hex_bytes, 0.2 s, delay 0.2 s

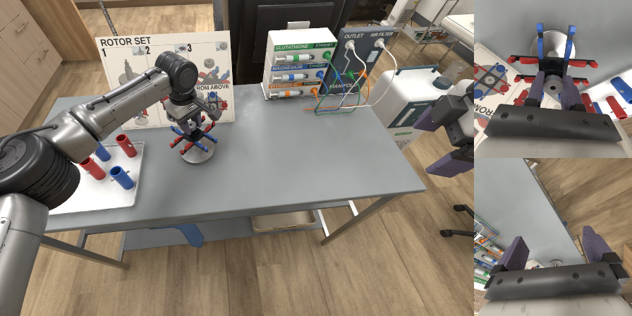R 355 296 232, -1 100 1, -24 1 -97, 94. L -137 456 433, 0 100 0, -69 0 -73, 31. Base. Camera 586, 0 82 57, 100 0 0

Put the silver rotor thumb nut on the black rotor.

8008008008008008000008008008007FD803D12B7D800800800
